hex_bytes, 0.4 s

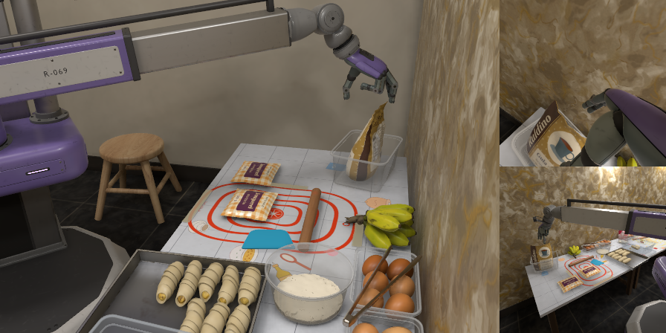R 291 362 1134, 5 98 19, 97 0 -22, 93, tips 15 -7 122, 24 101 120, 6 103 123, -9 31 80, -18 32 71. Camera 589, -1 44 90, 100 3 0

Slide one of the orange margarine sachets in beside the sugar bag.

7683BF8539187392715058038B28027FF77E81C800748800800800800800800800
